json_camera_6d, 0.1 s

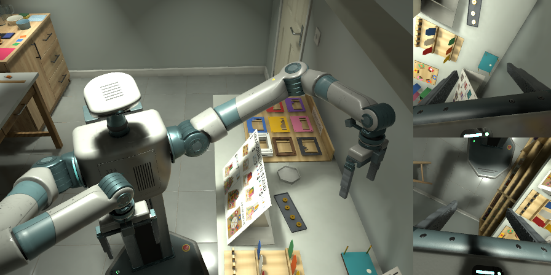R -217 323 983, 2 74 67, 93 -25 25, 128. L 491 154 1074, 5 82 58, 83 -35 43, 128. Base. Camera 1227, -3 -75 -67
{"right": {"position": [-0.217, 0.323, 0.983], "rotation": [-0.356, -0.619, 0.701, 0.934, -0.254, 0.250], "gripper": 0.128}, "left": {"position": [0.491, 0.154, 1.074], "rotation": [-0.549, -0.459, 0.699, 0.834, -0.351, 0.425], "gripper": 0.128}, "base": [0.000, 0.000, 0.000]}

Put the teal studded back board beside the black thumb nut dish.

{"right": {"position": [-0.217, 0.323, 0.983], "rotation": [-0.356, -0.618, 0.701, 0.934, -0.254, 0.250], "gripper": 0.128}, "left": {"position": [0.512, 0.161, 1.117], "rotation": [-0.555, -0.462, 0.692, 0.832, -0.336, 0.442], "gripper": 0.128}, "base": [0.000, 0.000, 0.000]}
